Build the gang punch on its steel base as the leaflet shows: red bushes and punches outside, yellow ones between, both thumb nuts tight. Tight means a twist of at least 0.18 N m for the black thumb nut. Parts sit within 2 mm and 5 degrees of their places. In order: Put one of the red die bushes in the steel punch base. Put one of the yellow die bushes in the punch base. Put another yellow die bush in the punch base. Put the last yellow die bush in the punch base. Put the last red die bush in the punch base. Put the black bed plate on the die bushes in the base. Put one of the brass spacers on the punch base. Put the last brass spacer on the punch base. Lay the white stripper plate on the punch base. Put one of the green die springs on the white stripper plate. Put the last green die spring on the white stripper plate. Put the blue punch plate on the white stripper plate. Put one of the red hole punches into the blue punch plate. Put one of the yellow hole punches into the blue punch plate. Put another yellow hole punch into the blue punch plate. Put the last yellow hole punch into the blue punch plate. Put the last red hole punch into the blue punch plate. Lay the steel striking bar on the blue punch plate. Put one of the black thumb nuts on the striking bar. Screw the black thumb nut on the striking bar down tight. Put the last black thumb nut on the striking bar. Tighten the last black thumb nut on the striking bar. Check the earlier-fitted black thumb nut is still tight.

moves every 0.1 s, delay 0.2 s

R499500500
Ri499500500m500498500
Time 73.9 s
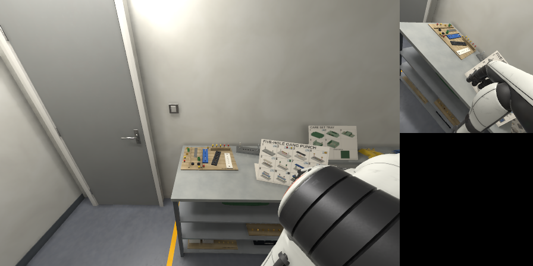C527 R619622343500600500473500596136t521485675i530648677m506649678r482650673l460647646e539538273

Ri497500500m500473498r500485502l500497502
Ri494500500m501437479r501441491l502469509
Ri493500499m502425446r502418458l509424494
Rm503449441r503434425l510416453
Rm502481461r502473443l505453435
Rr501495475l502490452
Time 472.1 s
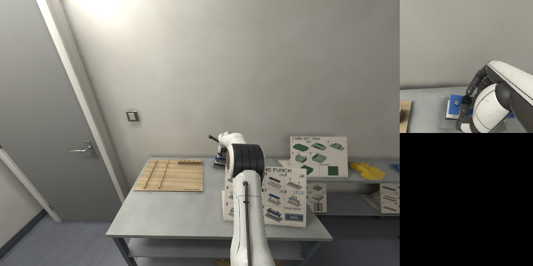C528 R541663466479597514555500584012t524543655i525590657m509562605r486557594l470555585e534564331

R500500499t500503497i501493496m500500498r500501498l500500498
Rt501511495i503486493m500500495r500500496l500500496
Rt502518493i504480490r500500496l501501496
Rm500500495r500500496l501501496
R498499498t502517494i503479490m500500496r500500496l501501496
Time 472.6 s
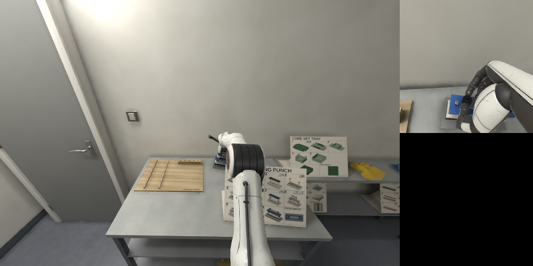C528 R541663466479597514555500584008t525546653i526588657m509562601r486557591l470556582e533564331

R496499498i503479489m500500496r500501496
R494499498m500500496r500501496l500501497
R491500499m500500496r500501496l500501497
R489500499m500500496r499501496l500501497
R486500499m500501496r499501497l500501497
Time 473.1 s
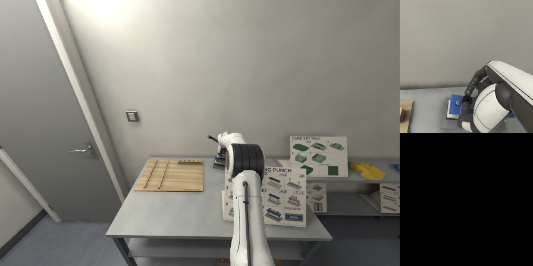C528 R540663467479597514555500584006t523548653i527588658m509562594r486558584l470557576e533564330

R482500499
R482500498500499500500m500502498r500502498l500501499
R485500496t503511496i503477488l500501499
R493498498t501508498i501489496r500502499
R496498500t501509497
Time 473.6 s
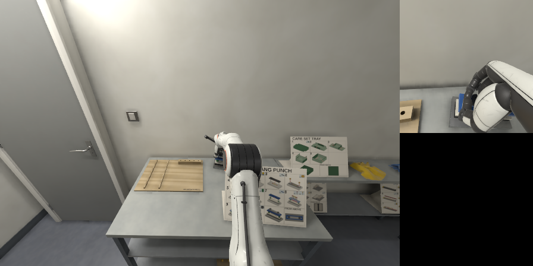C528 R534663466479597514554500584000t526558649i529574651m509564589r486560580l469559573e531564330

Rt498496505i494503505m500498517r500497514l501496513
Rt499499504i498500504
Rt500496503i499503502m500499507r500499506l501498505
R500496499t501492501i499509500m500501503r500500503l501500502
R500491499500499500500t500487501i498515499m500500502r500500502
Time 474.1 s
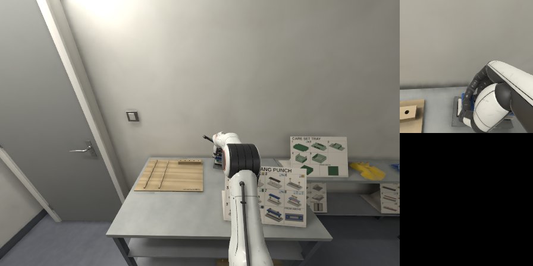C528 R532663467479597514554500584000t524556654i526575657m509561604r486557592l469555584e530564330

R502488499500495500500t500485502i498516500l500500502
R505488499500488500500
R507490499500484500500t500495500
R507492500500483501500t500499499
R507494500500483501500
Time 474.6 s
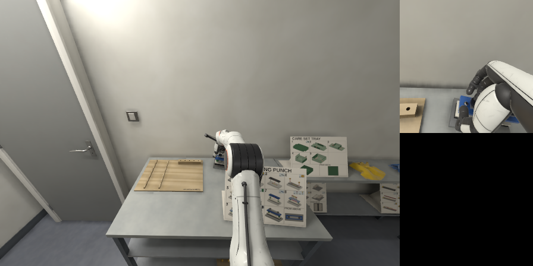C528 R534659467478597511544500590018t524539656i524594656m509562606r486557594l470555585e532563330

R507495500500483501500t500501499
R507496500500483501500
R507496500500483501500
R507497500501482501500
R506497500501482502500
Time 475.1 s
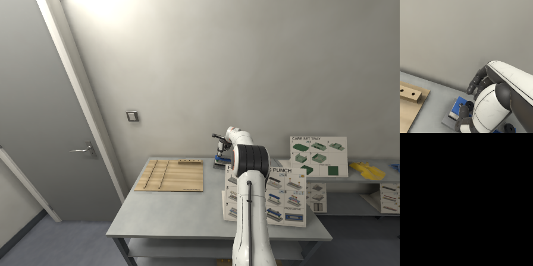C528 R537656467476597503513500599018t524539655i524594656m509562606r486557594l470555585e538566332

R506498500500483502500
R506498500500483501500
R505503500500486501500
R504509499500490501500
R502509499500494501500
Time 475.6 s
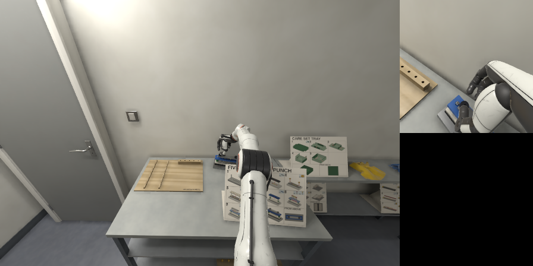C528 R540655467476597495479500598018t524539655i524594656m509562606r486557594l470555585e544575338

hold
hold
hold
hold
hold
R499500499
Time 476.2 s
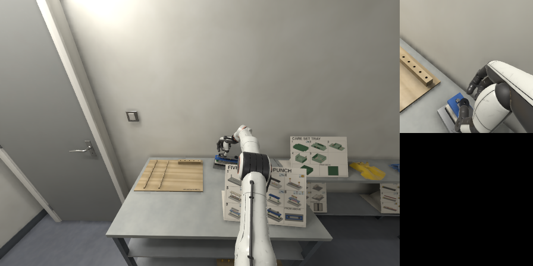C528 R541659467475597493472500596018t524539655i524594656m509562606r486557594l470555585e547580341

hold
R499499498
hold
hold
R500503499
R500507499500499500500
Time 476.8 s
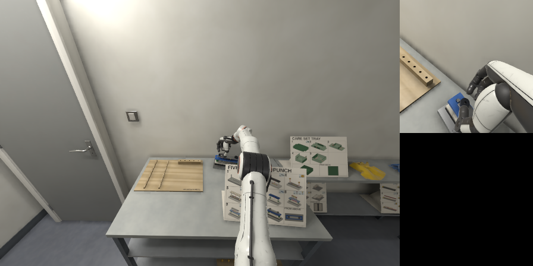C528 R541659467475597493472500596018t524539655i524594656m509562606r486557594l470555585e547580341

R500508499
R500505499
R500503498
hold
R500500499
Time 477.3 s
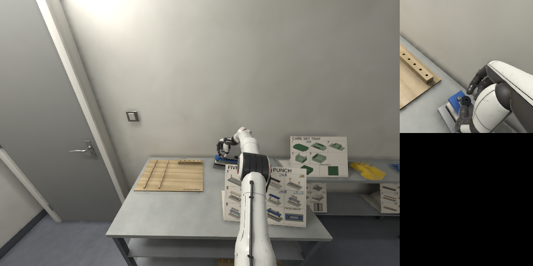C528 R541662467475597493471500596018t524539655i524594656m509562606r486557594l470555585e547581342

hold
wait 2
Rt500502500i500497500
Rt500504500i500495500
Rt500499500
Ri501495500
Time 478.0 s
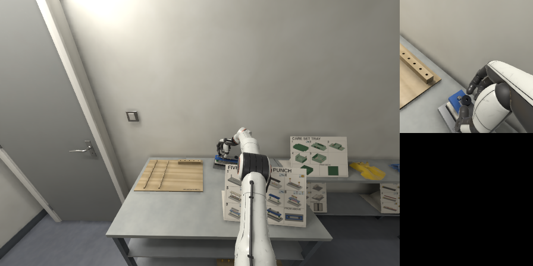C528 R541663467475597493471500596017t524539655i524594656m509562606r486557594l470555585e547581342

Ri501495500
Ri501495500
Rt500502500i500499500
Rt500507498i500495497m500500498r500500499l500500499
Rt501515495i502488494m500500496r500500496l501500496
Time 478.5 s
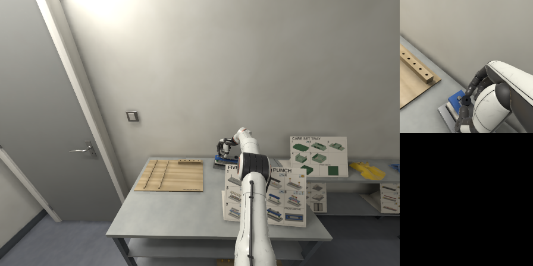C528 R541663467475597493472500596014t524539655i525587657m509561605r486557594l470555585e547581342

Rt501518493i503484491m500500495r500500496l501501496
Rt501519492i503483491m500500495r500500496l501501496
Rt501516494i503483491m500500495r500500496l501501496
Rt502517494i504482491m500500496r500500496
Ri504481490m500500496r500501496l500501497
Rm500500496r500501496l500501497
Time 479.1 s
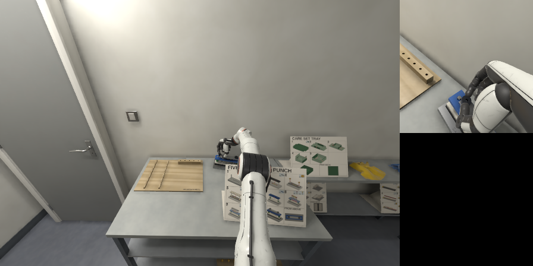C528 R541663467475597493472500596007t525545653i525585656m509562598r486557588l470557579e547581342

Rt501517493m500500496r499501496l500501497
Rm500501496r499501496l500501497
R499499499500501500500
R499499498500505500500m500502498r500502498l500501498
R499499498500510500500
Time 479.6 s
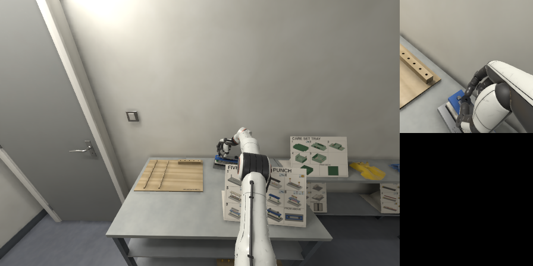C528 R541663467475597493472500596007t525546654i527585657m509562591r486558581l470558574e547581342

R499499498501514500500
R499499498501516499500
R499499497500517499500
R500499498500517499500
R500499498500515499500
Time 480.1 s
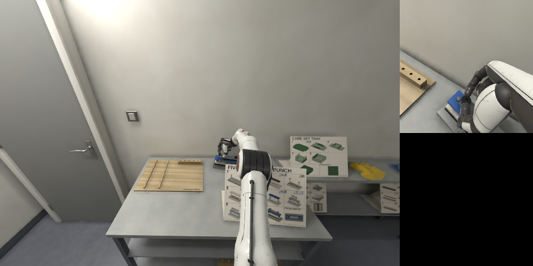C528 R541663467474597498491500600007t523546653i527585657m509564589r486560580l469559572e544574338

R499499498500513499500
R499499498501508499500
Rt504516493r499501499
hold
hold
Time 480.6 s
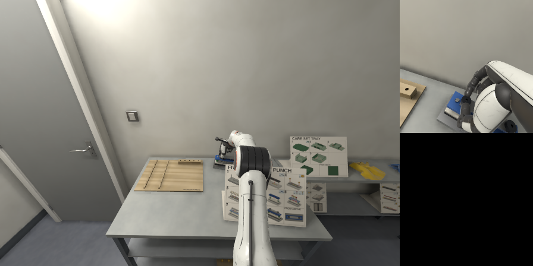C528 R541662467475597504516500599007t523546653i527585657m509564589r486560580l469559572e540568334

R500499498499506500500
R500500498499513500500
R500500498500516500500
R499499497500517499500
R499499497500517499500t505516493
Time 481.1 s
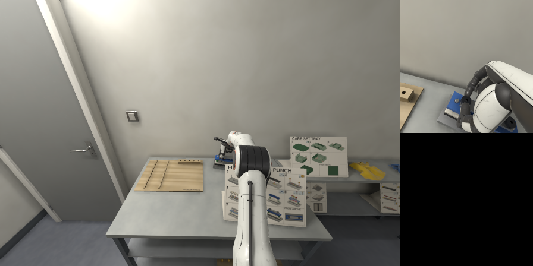C528 R541663467475597506525501597007t524546653i527585657m509564589r485561579l469559572e539567333

R499500498500515499500
R500499498500509499500
R500499499
R500499499
hold
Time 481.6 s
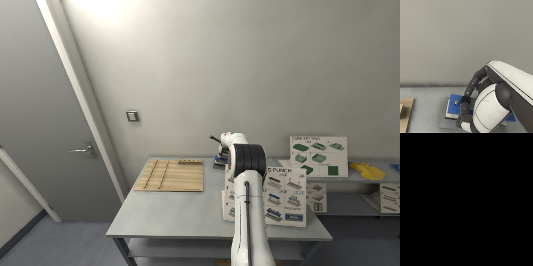C528 R541662466477597513550500587007t525546653i527585657m509564589r485561579l469559572e535564330

R500499499500501500500
R500499498500506500500
R499499498500512500500
R499499498500516500500
R499499498500518499500
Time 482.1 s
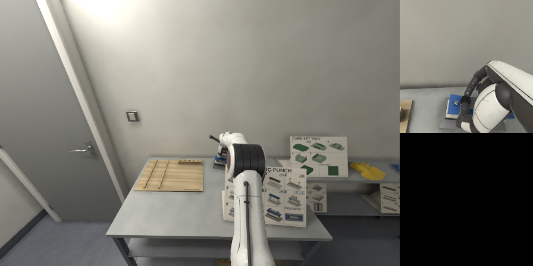C528 R541663466478597514555500583007t525546653i527585657m509564589r485561579l469559572e534564330

R499499498500518499500
R499499498500515499500
R500499499500509499500
hold
R500499499500501500500
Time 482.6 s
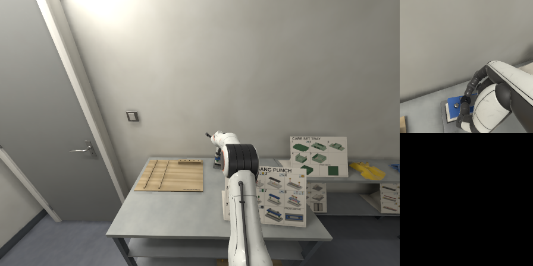C528 R541663466484597520577500564007t525546653i527585657m509564589r485561579l469559572e529565331

hold
Rt504513495i502484491
Rt501505498i500494497
Rt500499500i499500500
Rt500499500i500501500
Rt500498500i500502500
Rt500498500i500502500
Rt500495500i500506500m500499502r500499501l500499501
Rt499495500i498508499m500499507r500499505l501498505
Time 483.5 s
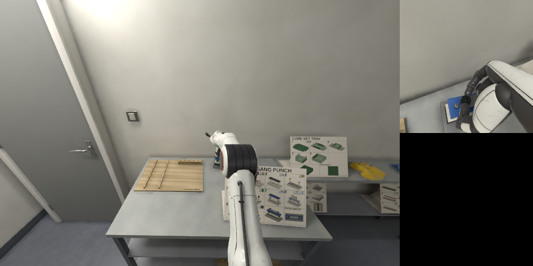C528 R541662466484597520578500563011t525543654i527587657m509564589r485561579l469559572e529565332

Rt500497501i498508499m500499508r500498505l501498504
Rt500500501i498505500m500500509r500498509l501498507
Ri499500500m500499508
Ri499498500m500499506r500500505l500500504
Rr500500503l501500502
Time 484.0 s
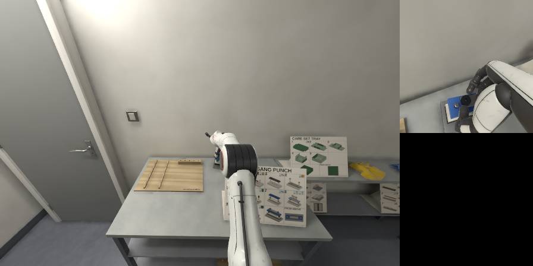C528 R541663466484597520578500563019t524539654i525597656m509563600r486557588l469556579e529565332

Ri500499500m500500502r500500503l501500502
Ri500499500l501500502
R500499499500499500500r500500502l500500502
R500499499500490500500l500499502
R500499500500480500500i500499500
R501498500500478500500
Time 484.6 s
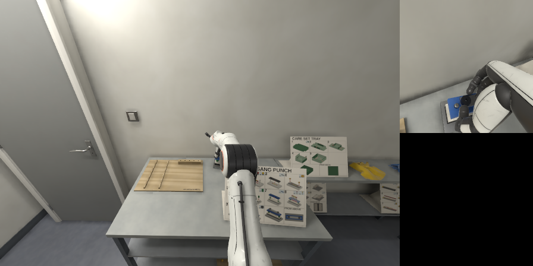C528 R541663466484597520578500563017t524540654i524595656m509562605r486557593l470556584e529565332

R501498500500480500500
R501499500500481501500
R501499500501481501500
R501498500501481501500
R501498500500482501500
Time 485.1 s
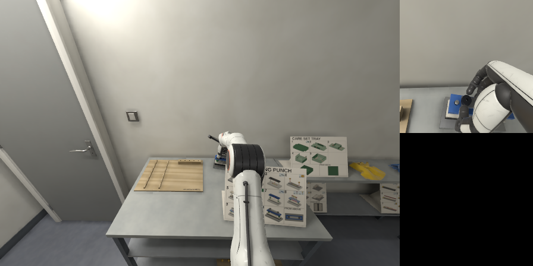C528 R541663466479597512550500587017t524540654i524594656m509562605r486557594l469555585e534565331

R500499500500481501500
R499499501501481502500
R499497500501487502500
R500498499
hold
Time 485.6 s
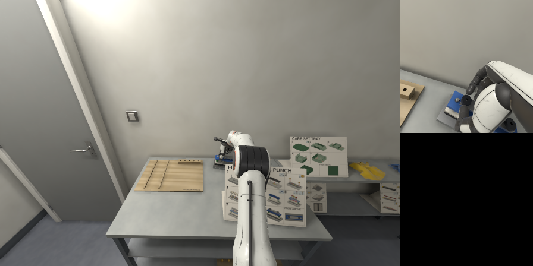C528 R541663467476597503516500599017t524540654i524594656m509562605r486557594l469555585e540568334

hold
Rt500502500i500498500
R500499499t500504500i501495500
Rt500504500
Rt500503500i501495500
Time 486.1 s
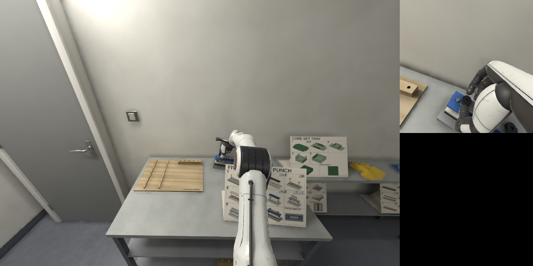C528 R541663467475597503512500599015t525541655i524593656m509562605r486557594l469555585e541569334

Rt500502500i500495500
Rt500497500i500495500
Rt500501499i500498499
Rt501509496i502492495m500500497r500500496l501501497
Rt502517493i503485492m500499495l501501496
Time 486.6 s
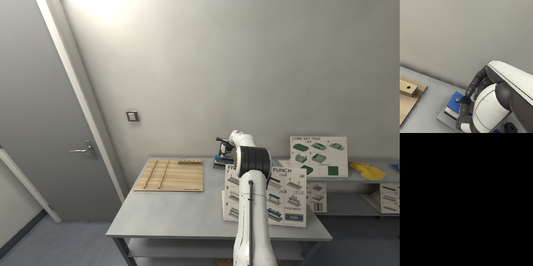C528 R541662467475597503512500599010t524542655i525586657m509562605r486557594l469555585e541569334

Rt502518492i503483491r500500496l501501496
Rt502518493i503481491m500500495r500500496l501501496
Rm500500495r500500496
Rm500500496r500501496l501501497
Rm500500496r500501496l500501497
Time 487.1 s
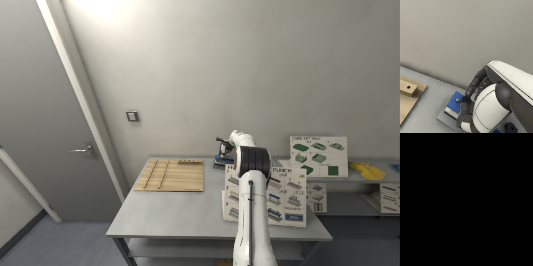C528 R541663467475597503511500599006t525546654i525585656m509561598r486557588l470557579e541569334

Rm500500496r500501496l500501497
Rm500500496r500501496l500501497
Rm500501497r500501497l500501497
hold
R500499498500505500500m500502498r499502498
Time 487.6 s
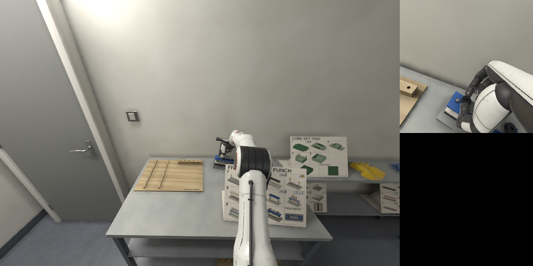C528 R541662467475597503511500599006t525545654i525585657m509561592r486559582l470559574e541569334

R500499498500510500500
R500500498500514499500
R500500497500517499500
R500500497500517500500
R500500498499517500500
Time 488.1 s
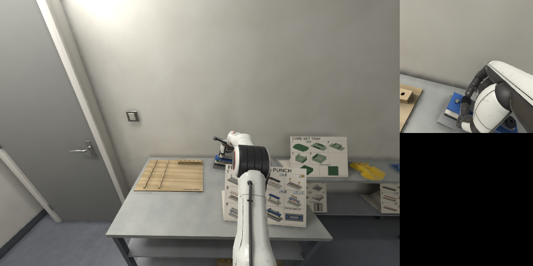C528 R541662467475597507528500596007t524546654i525585657m509563589r486560580l469559572e539567333

R500500498499516499500
R499500498500513499500
R500500498500508499500
hold
hold
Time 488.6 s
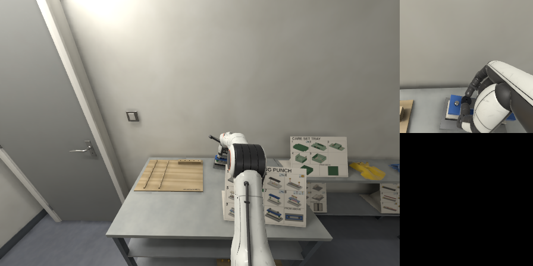C528 R541662467478597514553499585007t524546654i525585657m509563589r486560580l469559572e534564331

R500500498499506500500
R500500498499513500500
R499500498500517500500
R499500498500518500500
R499500498500518500500
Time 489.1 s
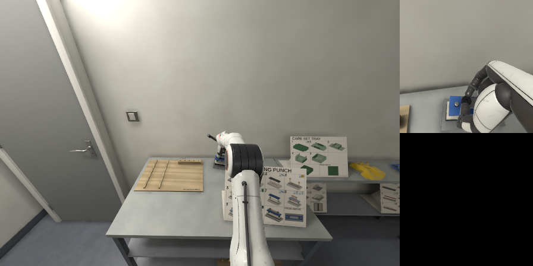C528 R541662467480597516563500577007t524546654i525585657m509563589r486560580l469559572e532564331

R500499498500515499500
R500499498500509499500
hold
hold
Rt504514495i503485492
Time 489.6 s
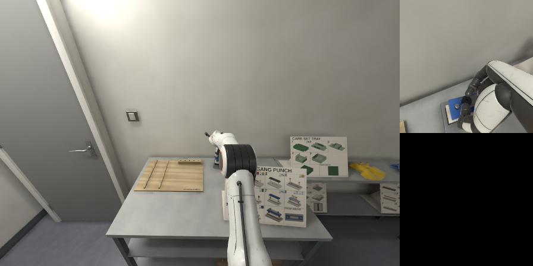C528 R541662467485597521580499560007t522546654i525585657m509563589r486560580l469559572e528565332

Rt501505498i501495497
Rt500499500i500501500
Rt500498500
Rt500498500i500502500
Rt500498500i500502500
Rt500495500i499507500m500499502r500499502l500499502
Rt501494500i499508499m500499508r501496504
Rt501497500i498507499m500499508r500498508l501498507
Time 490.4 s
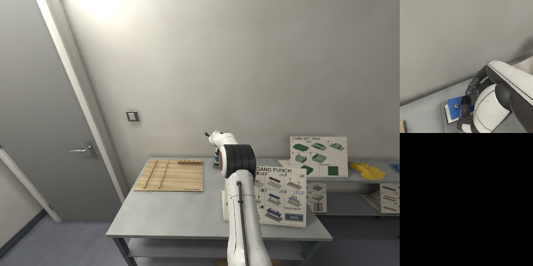C528 R541662467485597521580499560012t522542654i525588657m509563589r486560580l469559572e528565332

Rt501500500i499503499m499500509r500499506l501499505
Ri500499500m499500508r500500504
Rm500500506r500500503l501498504
Ri500498500r500500503l501498504
Rm500500502r500500503l501499504
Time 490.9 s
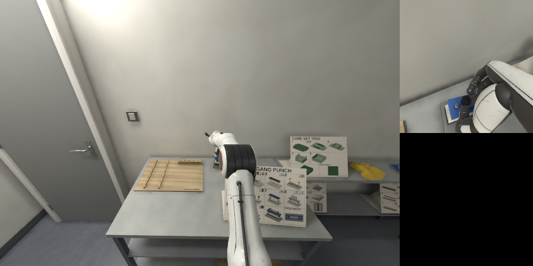C528 R541662467485597521580499560019t523539654i524596656m509562603r486557588l469557579e528565332

Ri500499500r500500503
R500499499500498500500l500500502
R500500499499489500500
R501500500499480501500
R502499500500478501500
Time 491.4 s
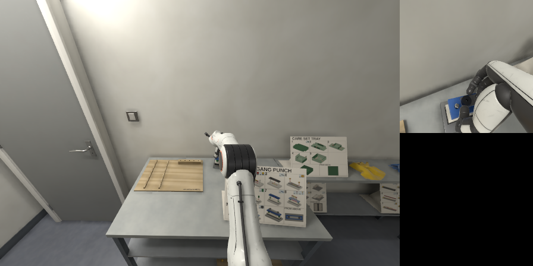C528 R541663467485597520578499562017t523539654i524594656m509562605r486557593l470555585e528565332

R501498500501479501500
R501497500501480501500
R501498500501481501500
R501498500500482501500t501500501
R501498500500481501500
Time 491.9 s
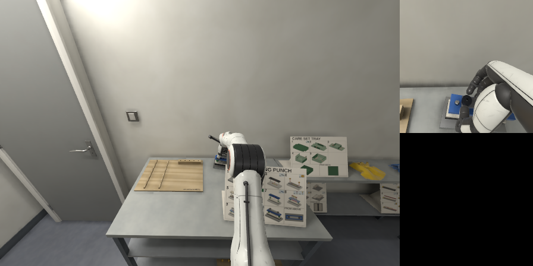C528 R541663467478597512548500588017t523539654i524594656m509562605r486557593l470555585e534564331

R501498500501481501500
R501498500501482502500
R500498500501488502500
hold
hold
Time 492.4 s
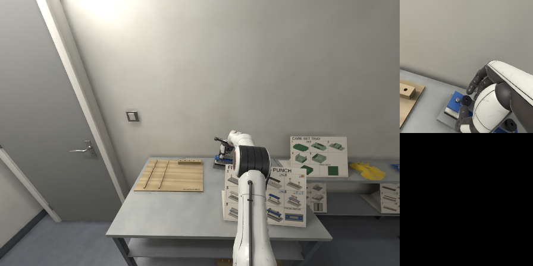C528 R541663467475597503516501599018t524539655i524594656m509562605r486557593l470555585e540568333

hold
Rt500505500i501495500
hold
Ri500495500
Rt500499500i500495500
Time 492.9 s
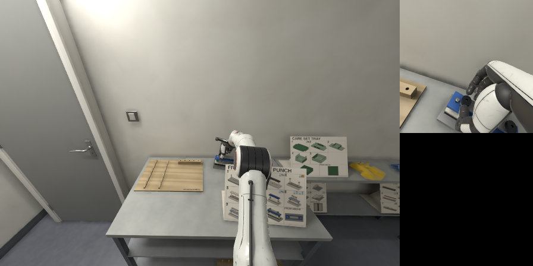C528 R541663467474597504515500599013t524542655i525592656m509562605r486557593l470555585e541569334

Rt500497499i500495500
Ri501495500
Rt500503499i500497498l500500499
R499499498t501512496i502490494m500500496r500500497l501501497
Rt502519493i503484491m500499495r500500496l501501496
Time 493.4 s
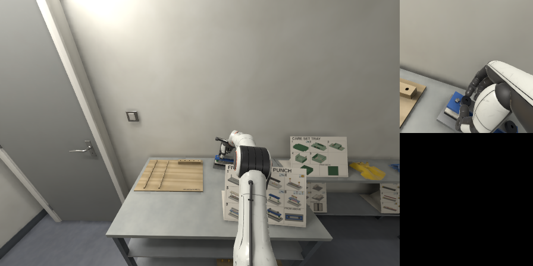C528 R541663467474597504515500599012t524541654i525586657m509562605r486557593l470555585e541569334

Rt502518493i504481490m500500495r500500496l501501496
Rt502518493i504480490m500500495r500500496l501501496
Ri504480489m500500496r500500496l501501497
Rm500500496r500501496l500501497
Rm500500496r500501496l500501497
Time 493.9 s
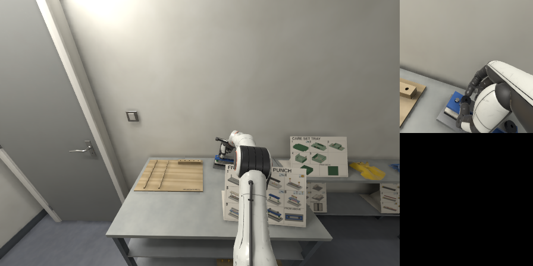C528 R541663467474597504515500599007t525545654i526587657m509562598r486557587l470557579e540568334

Rm500500496r499501496l500501497
Rm500500496r499501496l500501497
hold
R498499499500502500500m500502498r500502498l500501498
R498499499500507500500
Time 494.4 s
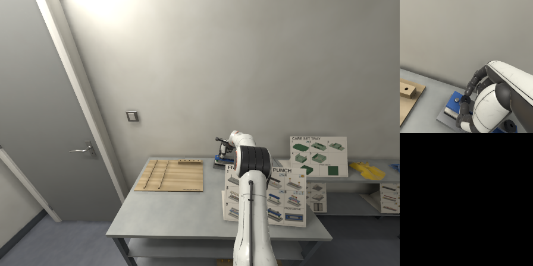C528 R541663467474597504515500599007t526546654i527587657m509562591r486559581l469559574e540568334

R498499498499512500500
R498499498499516500500
R498499498500517499500
R499500497500517499500
R499500498500516499500t507517493i501479488m500501499r499501499
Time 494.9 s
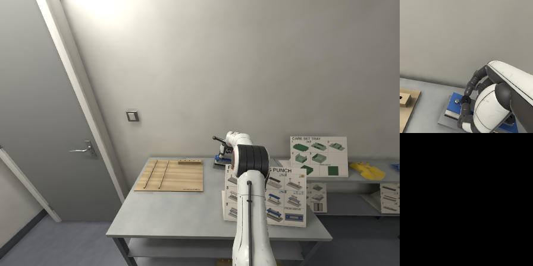C528 R541662467475596508535501594008t522546654i528587658m509563590r486560580l469559572e538566332

R500500498500515499500
R500500498500511499500
R499500499
hold
hold
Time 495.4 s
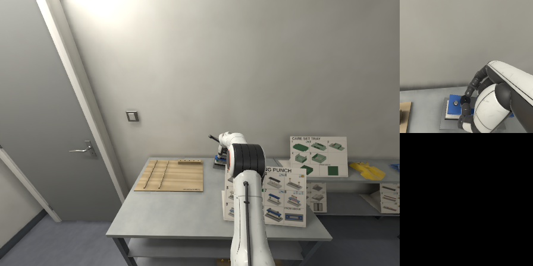C528 R541662467478597514556500583007t521546654i526585657m509564589r485561579l469559572e534564330

R498500499500507500500t507518492i503482490
R498500499500513500500
R498500499500517499500
R498500498500519499500
R497500499500518499500
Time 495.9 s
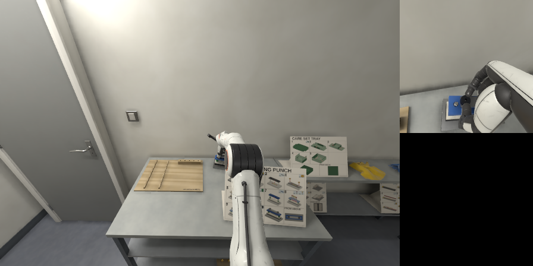C528 R541662467480597517566501575007t520546653i525585657m509564589r485561579l469559572e532564331

R498500499500515499500t510517493
R498499499500509499500
hold
hold
R498500500t509513495i503486493
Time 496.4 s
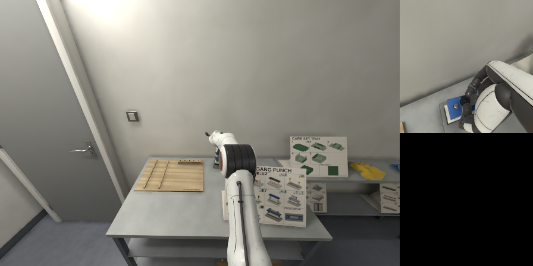C528 R542662466485597521582500558007t519546653i525585657m509564589r485561579l469559572e528565332

Rt503505498i501495498
Rt499500500i500501500
R498500500500501500500t499499500i499501500
Rt500498500i499501500
R499500499t501497500i500502500
Rt501493501i499507499m500499502r500499502l500499502
Rt503494501i499508499m500499508r501496504
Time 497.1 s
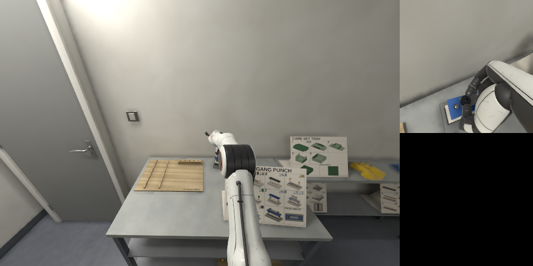C528 R541662467485597521582500557010t519545653i525587657m509564589r485561579l469559572e528566332

Rt503498501i499507500m500499508r500498508l501497507
Rt503500500m500500509r500499506l501499504
Rt502501500m500499507r500500504l501498507
Rm500499506r500500503l501499506
Ri500500501m500499504r500500503l501498504
